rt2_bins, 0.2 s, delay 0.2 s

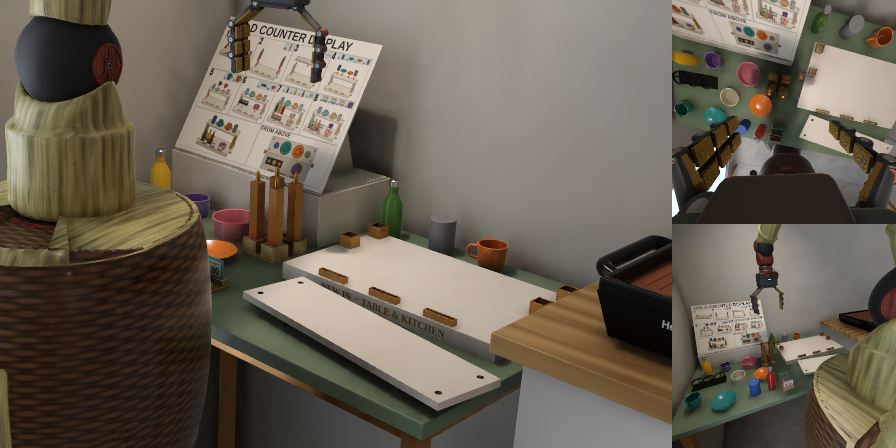R 550 -2 304, 0 0 -100, 0 -100 0, 132. Base. Camera -961 -854 635, 85 41 -32, 45 -89 5

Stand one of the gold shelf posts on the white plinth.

0 133 129 113 128 128 105 77 128 128 128
